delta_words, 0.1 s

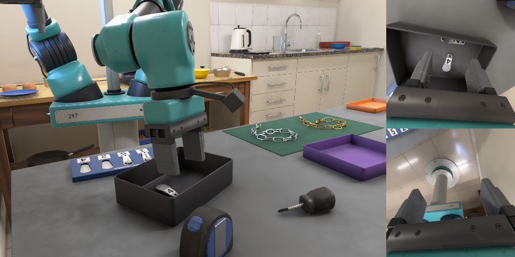R -385 -29 690, 0 100 0, -95 0 -31, 94. L -22 191 463, 10 99 -8, -59 -1 -81, 58. Camera 1046, -1 29 96, 100 2 0

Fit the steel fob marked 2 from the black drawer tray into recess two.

R right 0 L right 6 down 1 near 7 ccw 1
